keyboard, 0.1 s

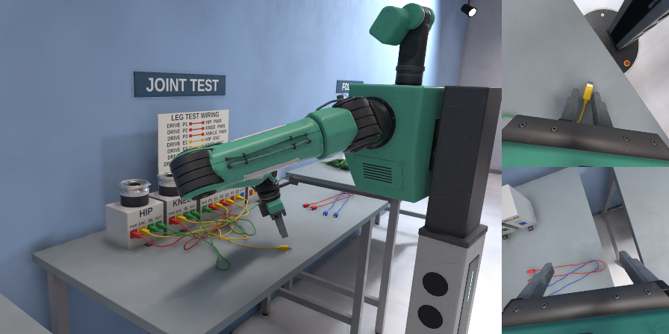R 430 244 1840, -27 93 27, 70 0 72, 110. L 122 478 1181, 37 93 6, 15 0 -99, 22. Camera 537, 1 22 97, 100 -4 0

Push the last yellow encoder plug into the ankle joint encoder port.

L> d1 f6 s2 e1 z7
